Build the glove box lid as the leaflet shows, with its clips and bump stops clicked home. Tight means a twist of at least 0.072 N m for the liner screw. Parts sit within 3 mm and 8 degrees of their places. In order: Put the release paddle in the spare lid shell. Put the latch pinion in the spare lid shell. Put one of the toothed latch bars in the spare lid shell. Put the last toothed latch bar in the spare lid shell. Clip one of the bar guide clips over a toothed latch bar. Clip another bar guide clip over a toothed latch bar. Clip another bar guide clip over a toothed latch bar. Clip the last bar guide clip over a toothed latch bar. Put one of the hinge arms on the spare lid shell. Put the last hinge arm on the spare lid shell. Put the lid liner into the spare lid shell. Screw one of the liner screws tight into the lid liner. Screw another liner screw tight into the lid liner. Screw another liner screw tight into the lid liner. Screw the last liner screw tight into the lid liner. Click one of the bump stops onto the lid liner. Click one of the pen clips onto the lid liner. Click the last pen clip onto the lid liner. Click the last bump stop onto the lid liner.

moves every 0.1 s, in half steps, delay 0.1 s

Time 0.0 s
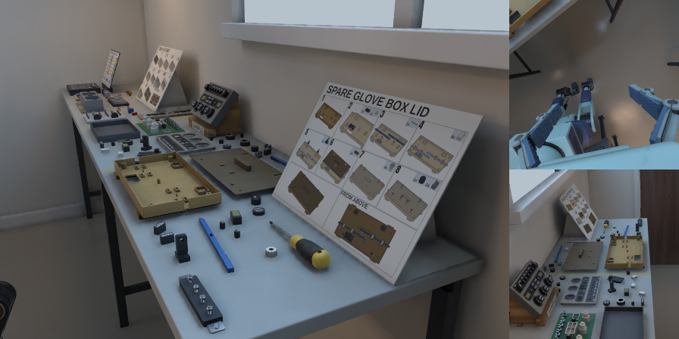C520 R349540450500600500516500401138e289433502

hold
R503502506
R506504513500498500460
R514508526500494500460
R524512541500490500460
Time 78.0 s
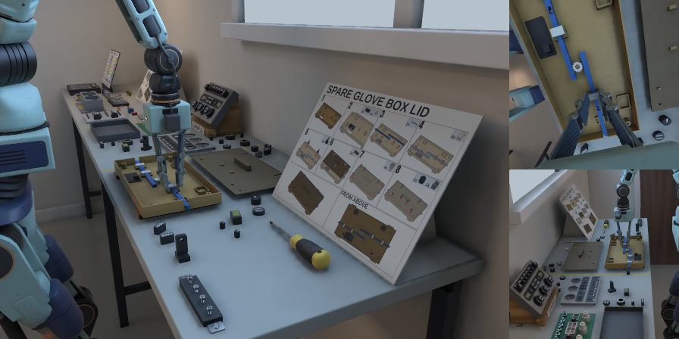C520 R449594499499600500590501544023e413447480

hold
hold
R500506500
R500510500
R500516500
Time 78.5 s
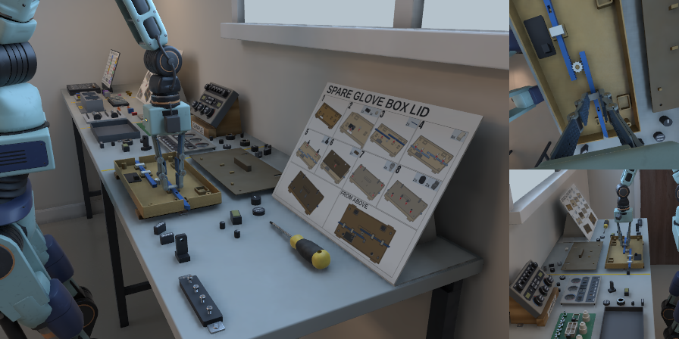C520 R449595499500600500590501544023e413447480

R500520500
R500520500
hold
R500514500
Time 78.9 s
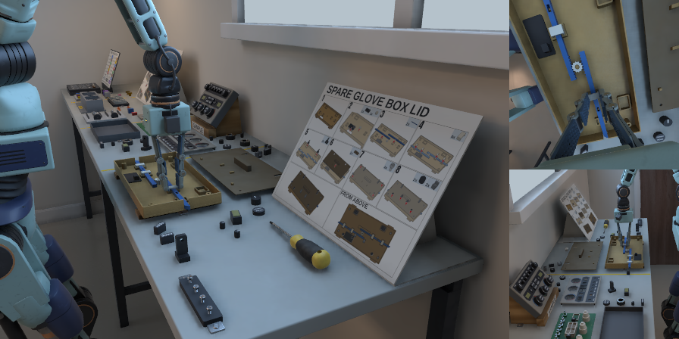C520 R449595499500600499590500544023e413447480

R500508500
R500504500
R500502500
hold
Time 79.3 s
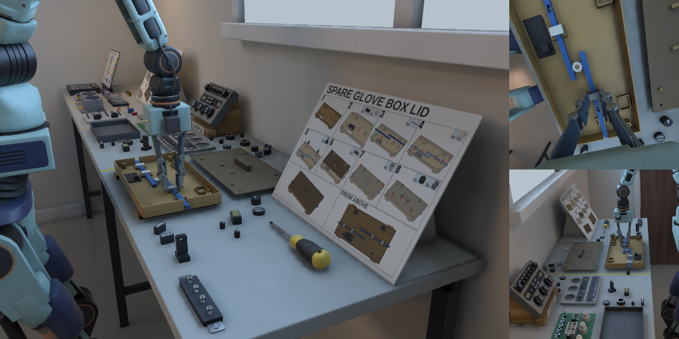C520 R449595499500600500590501544023e413447480

hold
R500500500
R500496500
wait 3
R500500500
hold
hold
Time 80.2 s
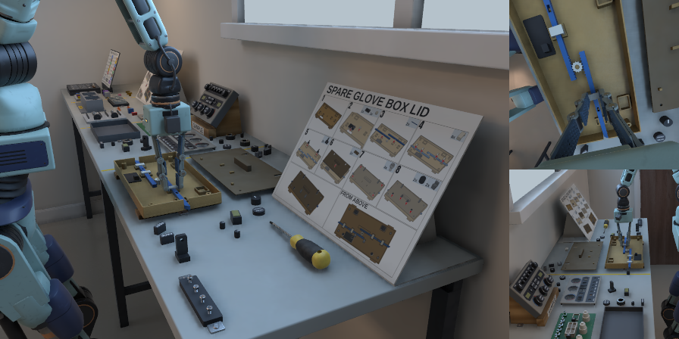C520 R449595499500600500590501544023e413447480

hold
R500500500500500500510
R500500500500500500509
hold
hold
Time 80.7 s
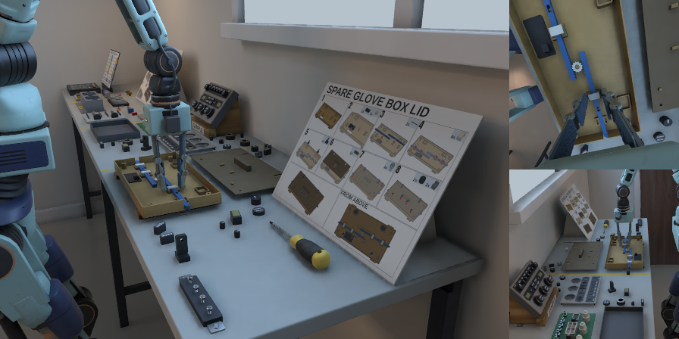C520 R449595499500600500590501544032e413447480

hold
hold
R500490500
R502476500500502500500
R506460503500508500500
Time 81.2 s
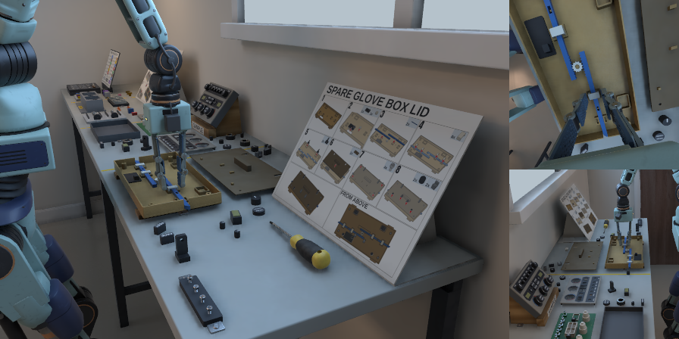C520 R449592499500600500590501543032e411446479

R515450508502514500500
R543452523504526501500
R573462538504540501504
R595480550506552503500
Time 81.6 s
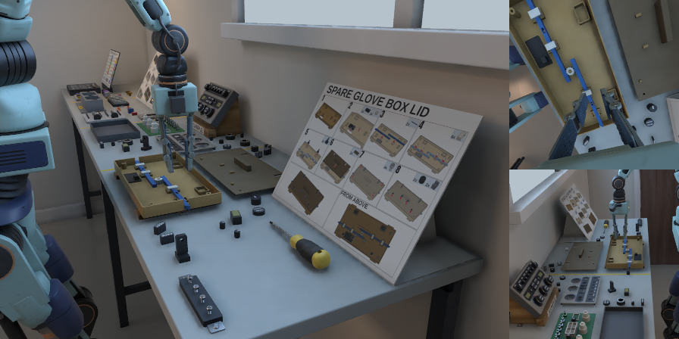C520 R458582504500600502597500525032e408444480

R605492553506560501500
R607498553506564499500
R609500556507568497500
R611500556507570497500
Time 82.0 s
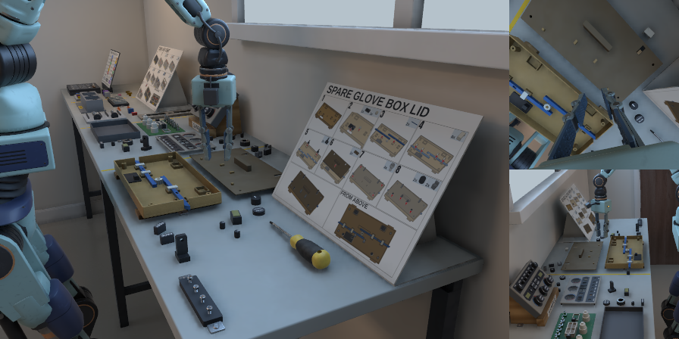C520 R482581515501600506597500476036e421452486

R609500554507570495500
R609500554505568495500
R609502554505564495500
R603512551503556492500
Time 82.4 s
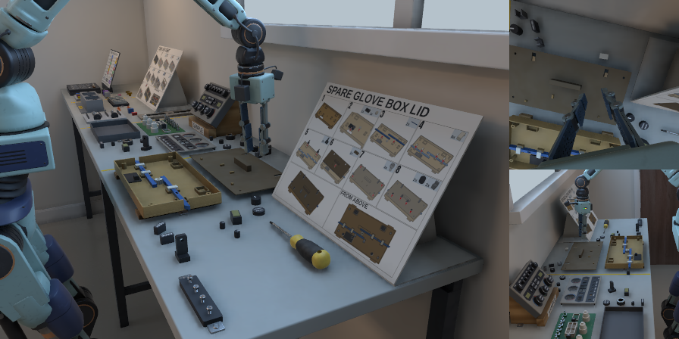C520 R506581527507599508573500432036e432463497

R592520545503548492500
R562534530503534494500
R538544516501522496500
R517538507501510496500
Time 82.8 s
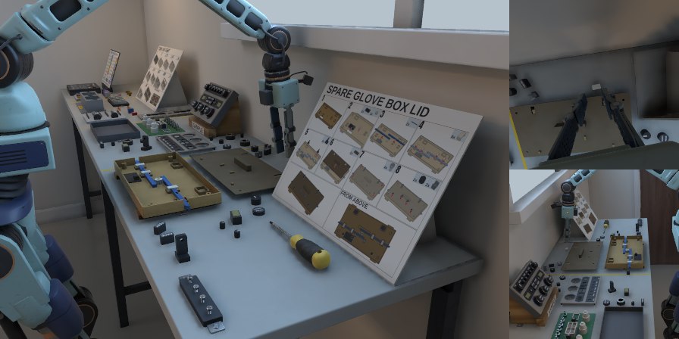C520 R521588534511599506552500414036e440475505

R506524501
R498512498500500498500
hold
hold
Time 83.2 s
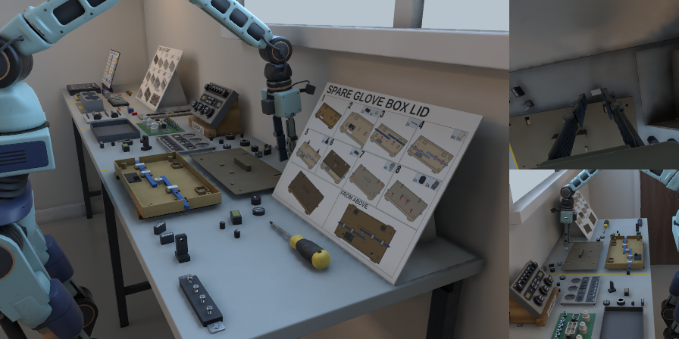C520 R521592534513599506550499414036e441477506

hold
R500500500
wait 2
R500504500
R502508500
R507516497
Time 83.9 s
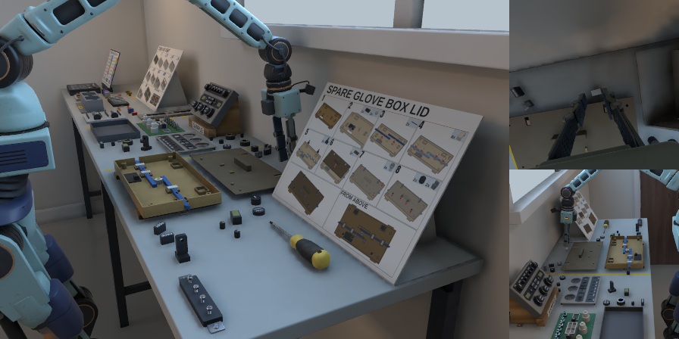C520 R521592534513599506550499414036e441477506

R509522495
R505526497
R502524498
R500518500
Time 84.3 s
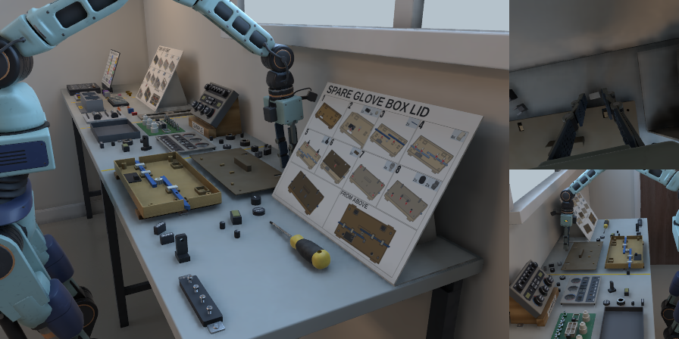C520 R522597534513599506550499414036e443481506

R500512500
hold
R500502500
hold
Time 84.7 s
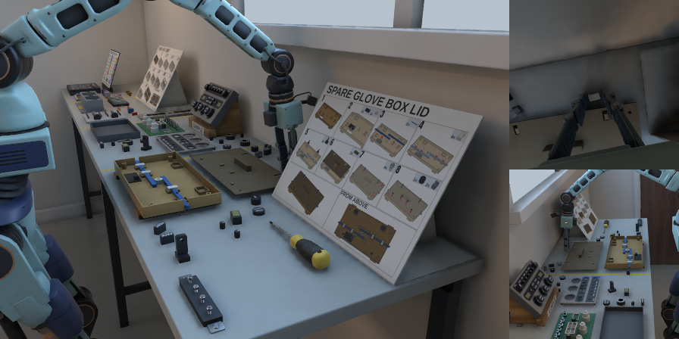C520 R523599534513599506550499414036e444482506

R500500500
R500498500500500500464
hold
R500500500
hold
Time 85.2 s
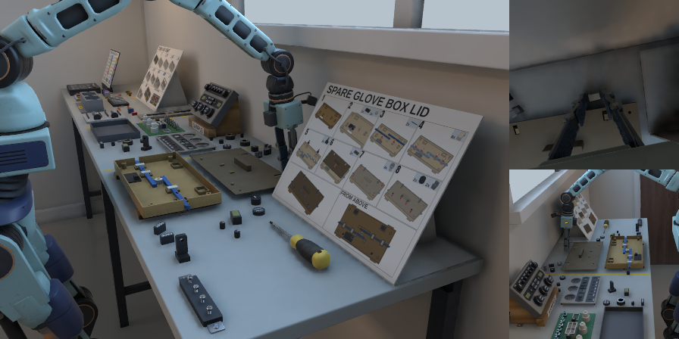C520 R523599534513599506550499414025e444482506

hold
hold
hold
hold
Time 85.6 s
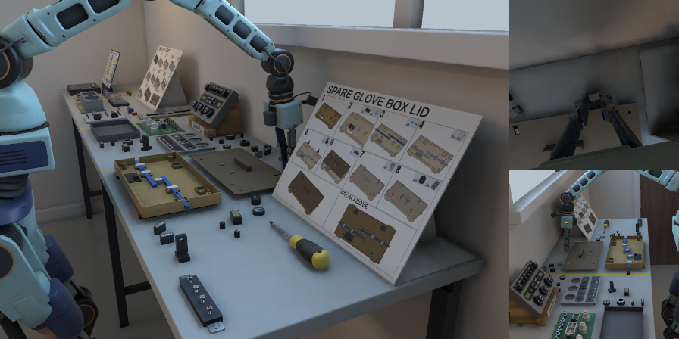C520 R523599534513599506550499414023e444482506

R500490500
R500478500
R496458497500508500500
R489444490500518500500
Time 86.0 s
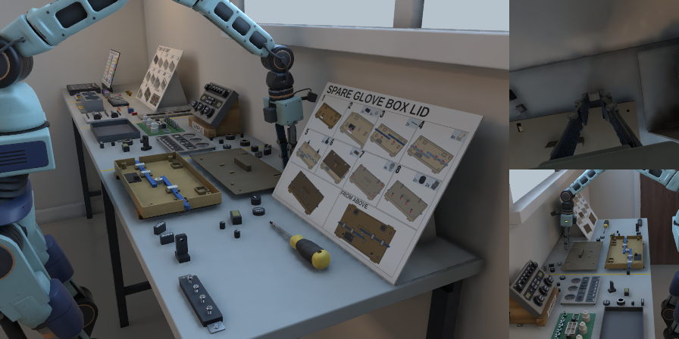C520 R522594534513599506548499413023e442478506

R466436472500532502500
R439442454500544502500
R417462438500556502500
R404484426500568502500
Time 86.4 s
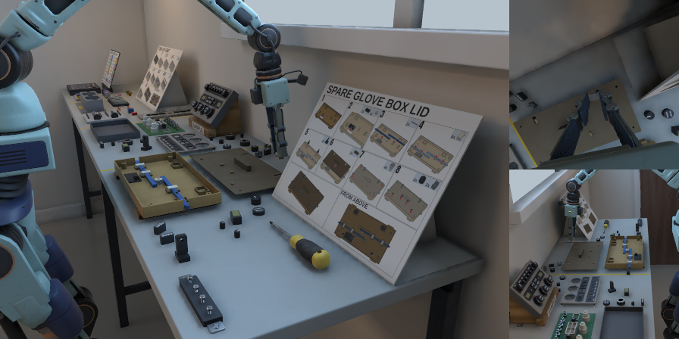C520 R510582524514599502518499402023e431462505

R401498421500574502500
R399500421500576502500
R401500421497576504500
R399502421497576504500e449464502
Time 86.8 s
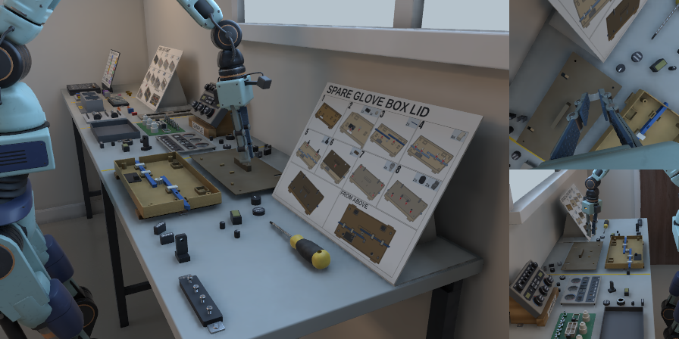C520 R488582507513599494462500408023e417450506

R401502423498572502500
R401502421500570502500
R406506426500562502500
R415516434500552502500
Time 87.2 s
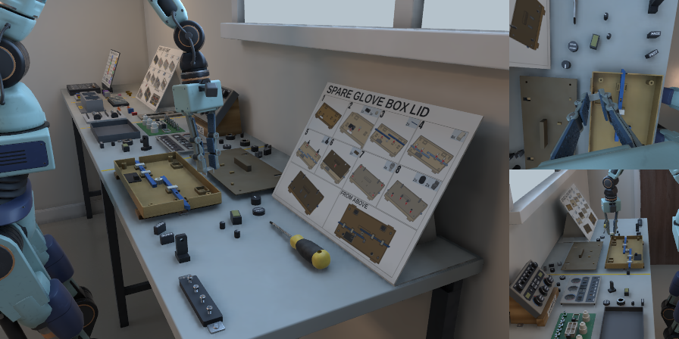C520 R466582491508599489421500439023e407444505

R439532454498538502500
R462542470498524502500
R484538487500512502500
R497528495
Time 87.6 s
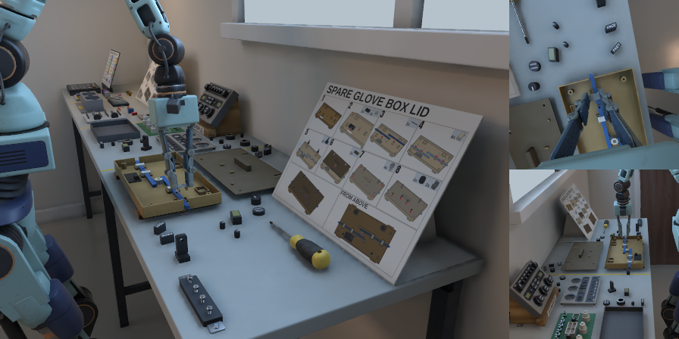C520 R457590484505599487410499457023e409445505

R500514500
hold
hold
hold
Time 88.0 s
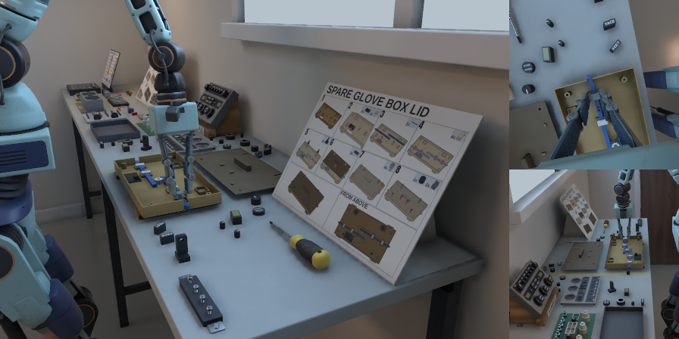C520 R457592484505599487410499457023e411446505

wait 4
R500502500498500500500
R500504498
R500506498
R498508498
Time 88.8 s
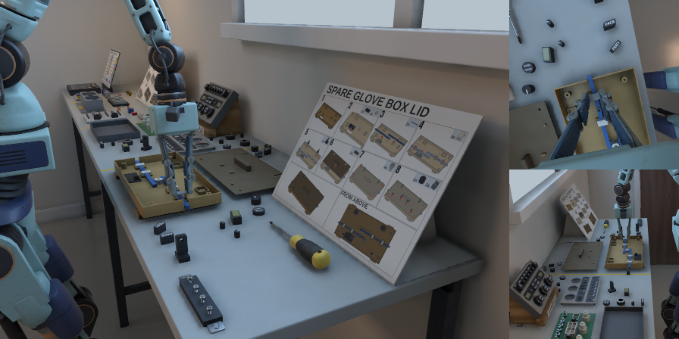C520 R457592483505599486410499457023e411447505

R498508500498500500500
R500508500
R500508500
R500506500
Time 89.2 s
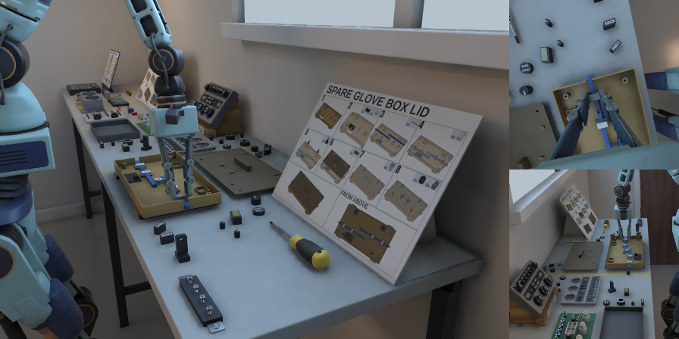C520 R456594483505599485410498457023e413448506

hold
R500500500
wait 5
R500500500500500500510
R500500500500500500508
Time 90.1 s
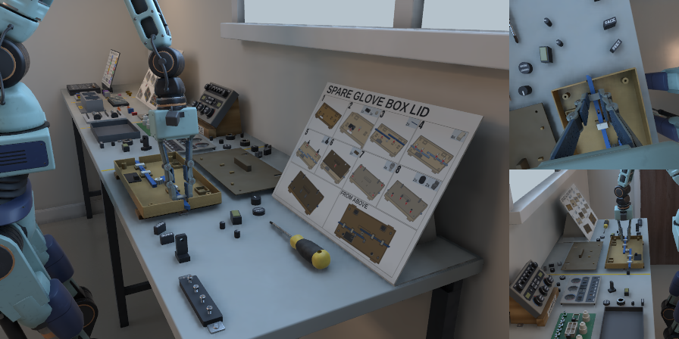C520 R456594483505599486410499457023e413448506

hold
hold
hold
hold
R500500500508498503500
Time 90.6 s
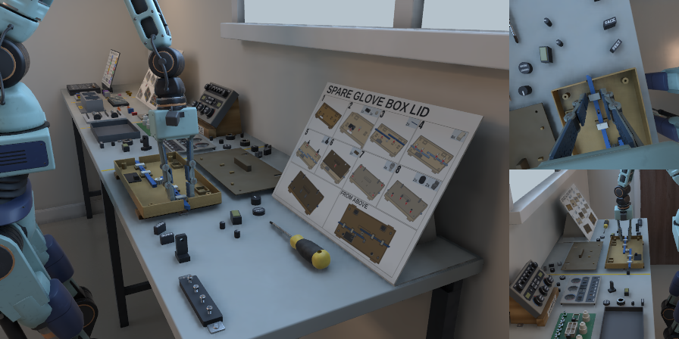C520 R456594483505599486410499457031e413448506

R500500498515498506500
R503500496519500507500
R502500500517500507500
R502500500512500504500
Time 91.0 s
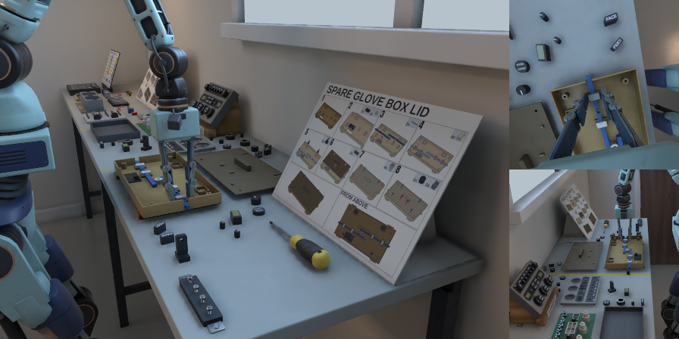C520 R457594483501600496410499456031e415448496

hold
hold
R500500502500500500469
hold
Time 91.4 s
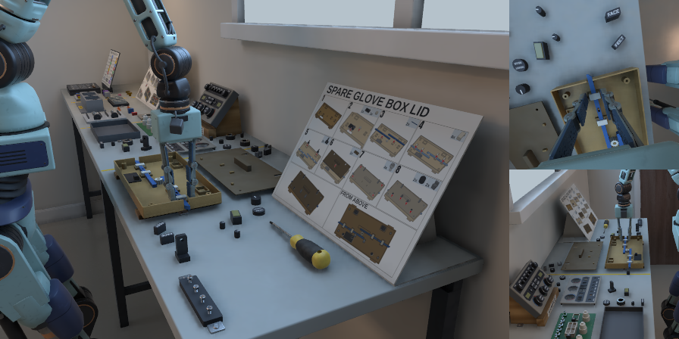C520 R457595483500600500410500456031e415448494

hold
hold
hold
hold
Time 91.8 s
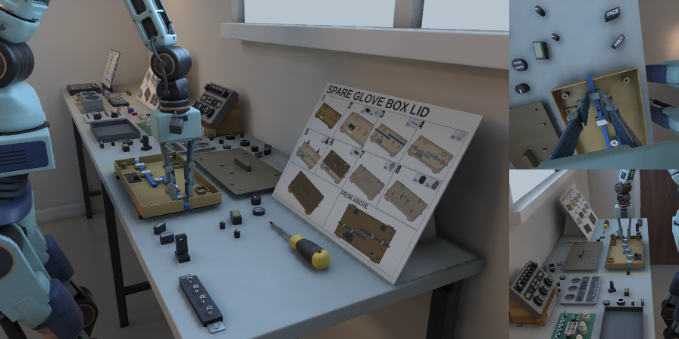C520 R457595483500600499410500456023e415448494

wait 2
R500506500
R500510500
R500516500
R500520500
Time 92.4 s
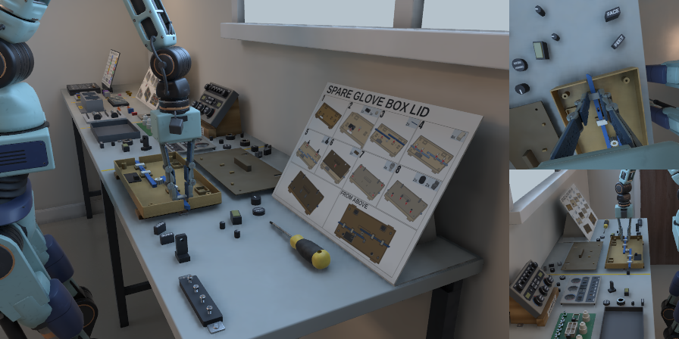C520 R457595483500600500410500456023e415448494

hold
hold
R500512500
R500506500
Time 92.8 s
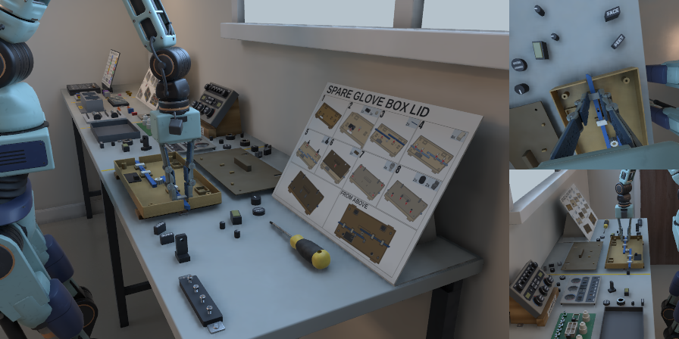C520 R456595483500600500410500456023e415448494

R500504500
R502502500
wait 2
R502498500
hold
R502496500
hold
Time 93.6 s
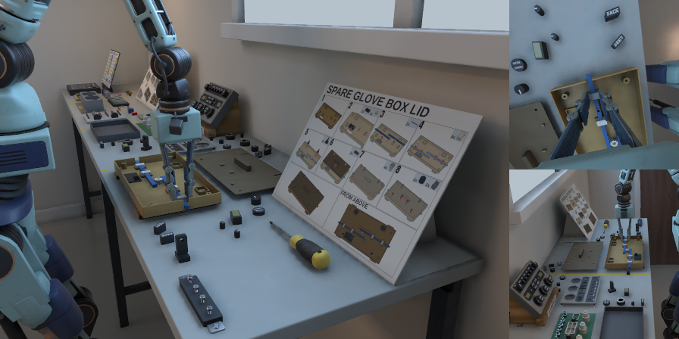C520 R456595483500600500410500456023e415448494

hold
hold
R502494500
hold
hold
hold
hold
R502492500
hold
hold
hold
R500500500
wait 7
R500500500500500500510
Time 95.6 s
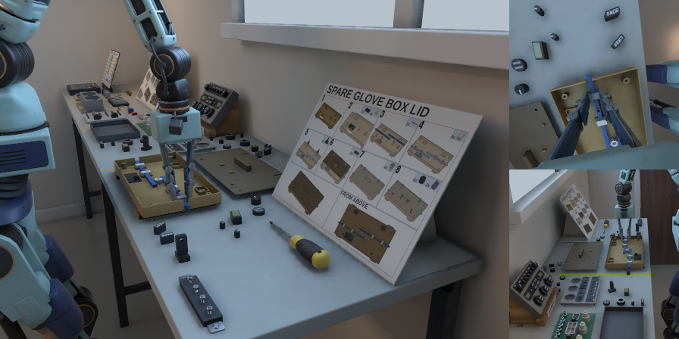C520 R456595483500600500410500456023e415448494

R500500500500500500509
hold
hold
hold
hold
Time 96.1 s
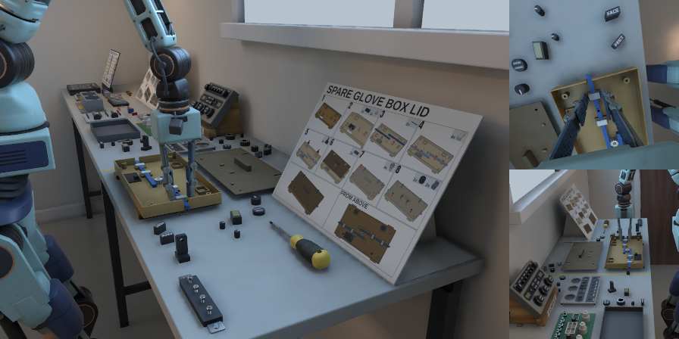C520 R457595483500600500410500456032e415448494

R500488500
R500472498
R501456492
R505450481
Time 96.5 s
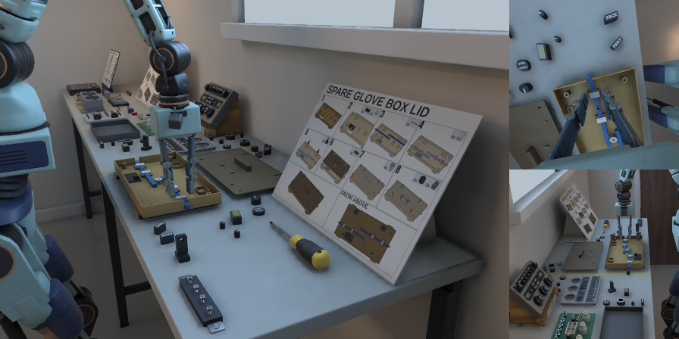C520 R457589482500600500410500456032e411445494

R510454449
R515464417
R519480396
R521494384500502500500
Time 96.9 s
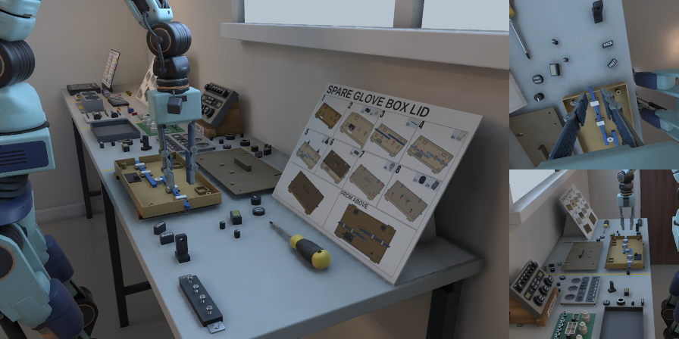C520 R460581466500600500410500456032e408443488

R521500380
R521500380500502500500
R520502390
R518506398498502500500
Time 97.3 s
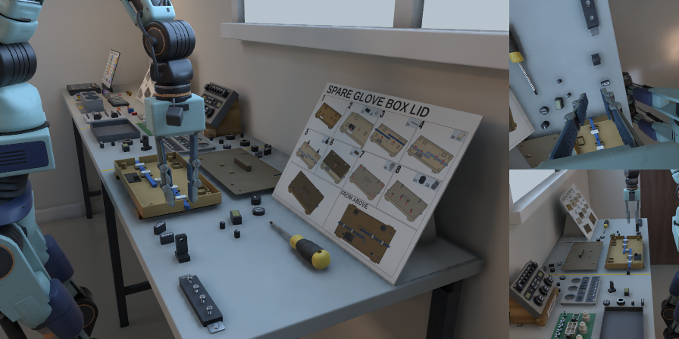C520 R464581440500600501409500458032e414449476

R515512419
R511520443
R504522472
R501520492
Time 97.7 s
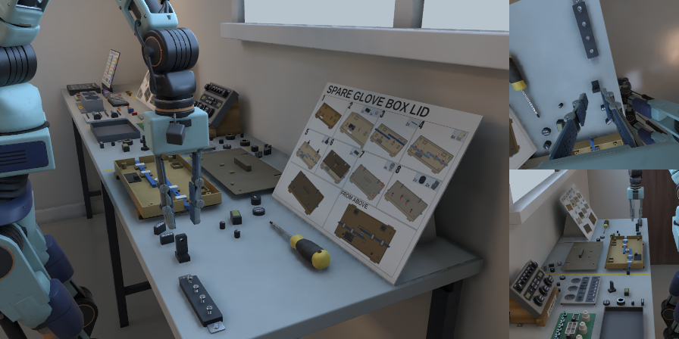C520 R466585427499600500409500458032e419454469

hold
R500504502
hold
hold
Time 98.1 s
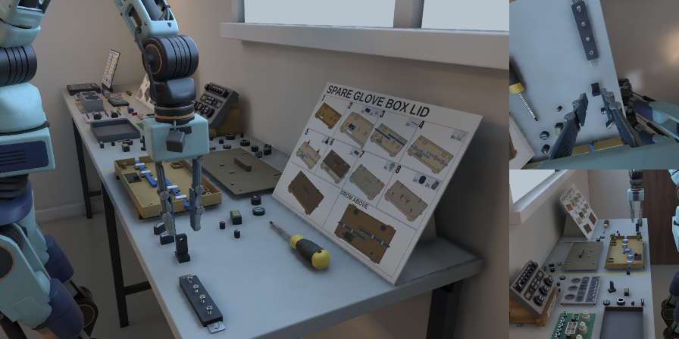C520 R466587427500600500409500458032e419455469

hold
R500504500
R500508500
R496516497500502500500
R492522497
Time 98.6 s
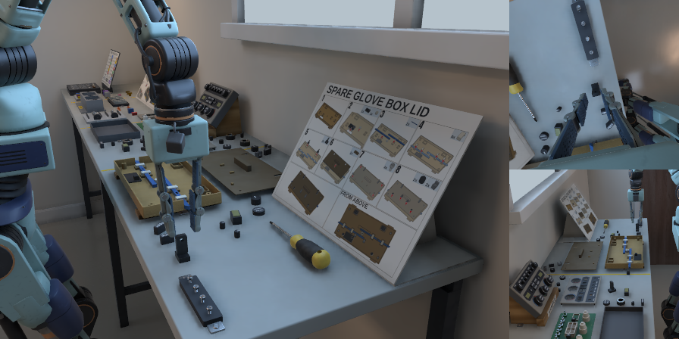C520 R466588427500600500409500458032e420455468

R492526497500502500500
R496526499
R500520500
R500510500
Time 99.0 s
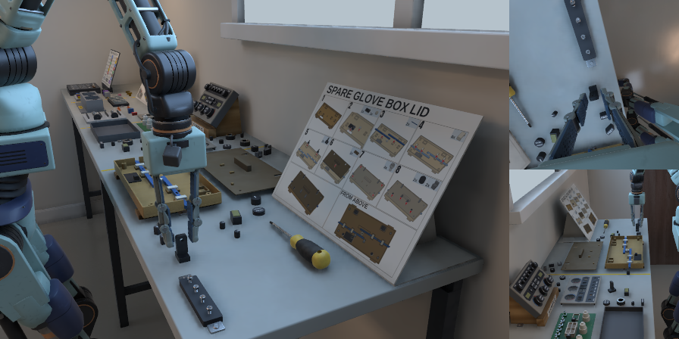C520 R465593427500600500409500459032e422458467

R500504500
hold
hold
hold
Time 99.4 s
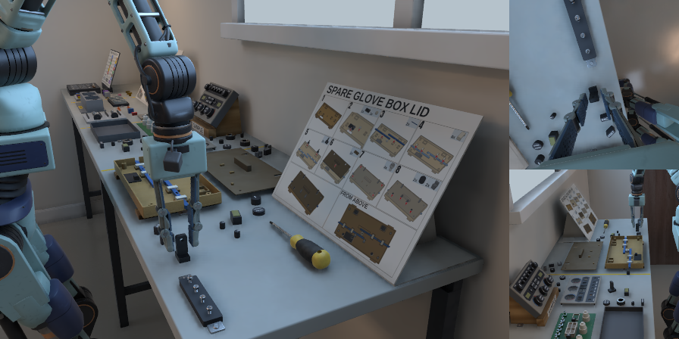C520 R465594427500600500409500459032e422458467

R500500500500500500468
hold
hold
hold
hold
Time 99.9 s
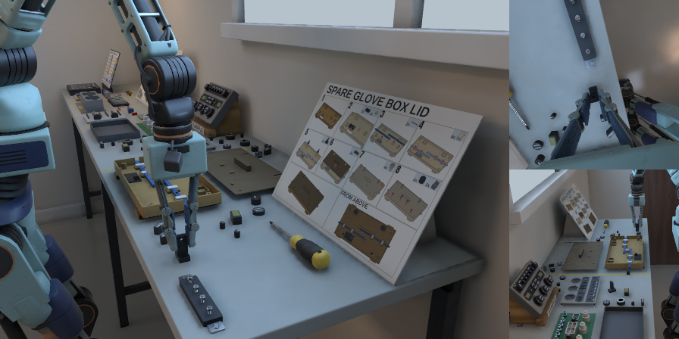C520 R465594427500600500409500459019e422458467

hold
hold
hold
R500492500
R500480500
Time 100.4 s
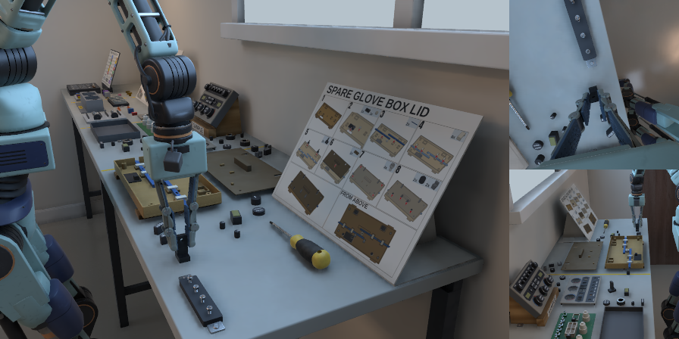C520 R465594427500600500409500459019e422458467

R500464502
R501450508
R499440530
R501438555
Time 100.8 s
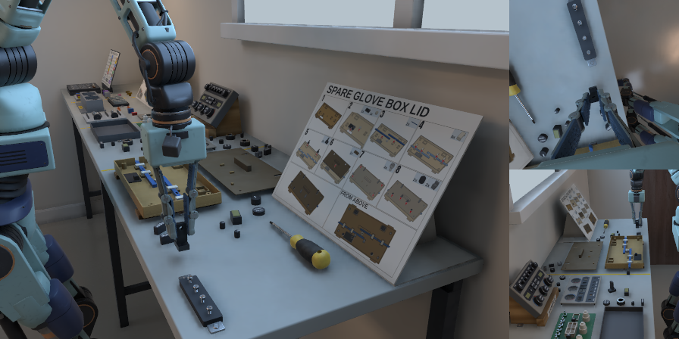C520 R465585428500600500409500460019e417452471

R501454583
R502478604500498502500
R502492616
R503498618502498500500
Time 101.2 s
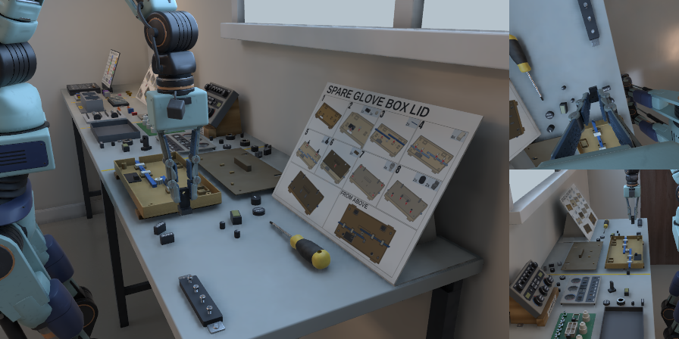C520 R465577448500600499409499459019e411446483

R502500616
R502500616
R502500616
R502502616500498500500
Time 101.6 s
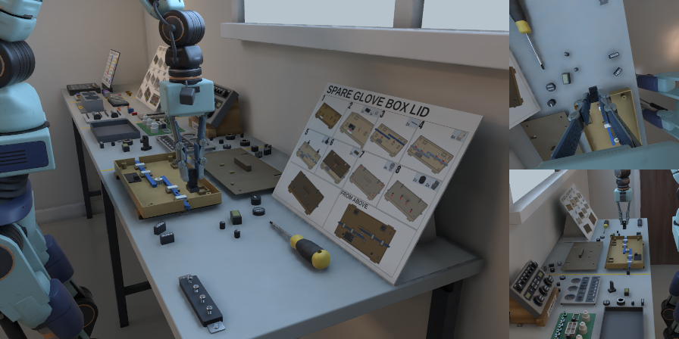C520 R466577473500600499409500458019e408443494

R501508606
R502518591
R500532561e520512515
R501540535
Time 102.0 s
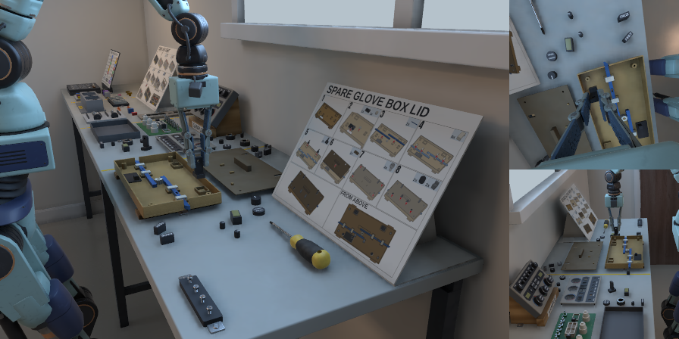C520 R467580495500600499410499457019e409445501

R500534512
R501522504
R500510500
hold
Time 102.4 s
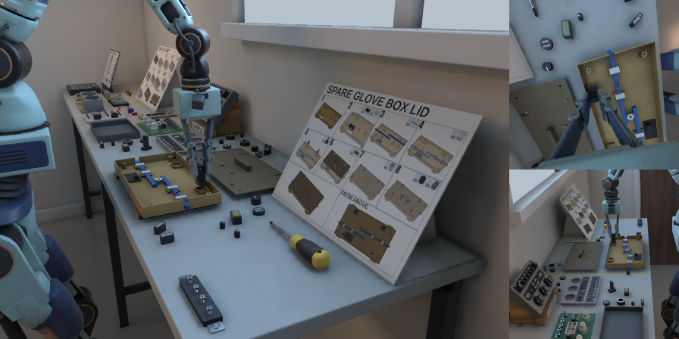C520 R467586498500600499410500457019e413447502

hold
R500500500
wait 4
R500502500
R502506498
R502508498
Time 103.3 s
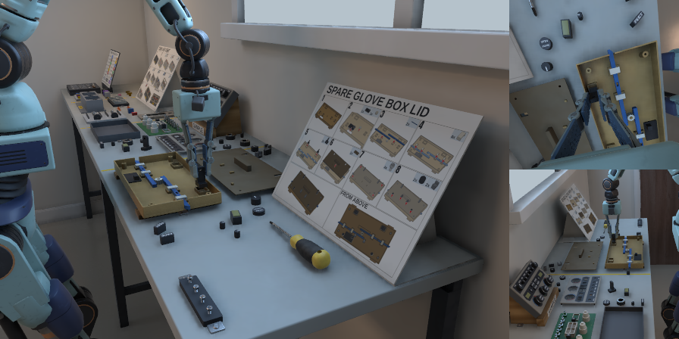C520 R467587498500600499410500457019e413447502

R502508498
R500508500
R500508500
R500508500
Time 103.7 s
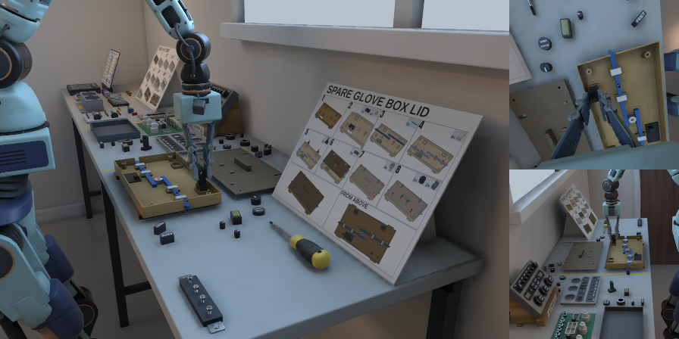C520 R467589498500600499410500457019e415448502

R500508500
R500508500
R500506500
hold
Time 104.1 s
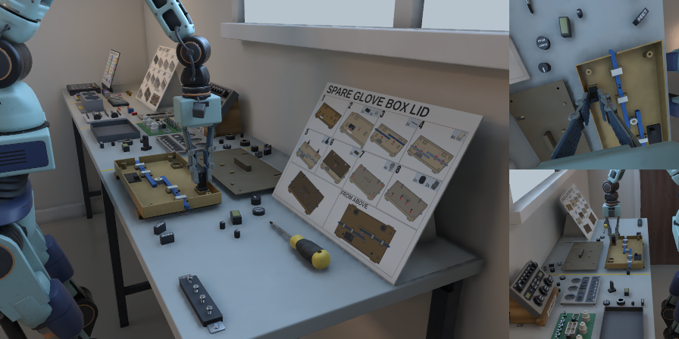C520 R467590498500600499410500457019e416449502

R500500500
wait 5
R500500500500500500510
R500500500500500500509
hold
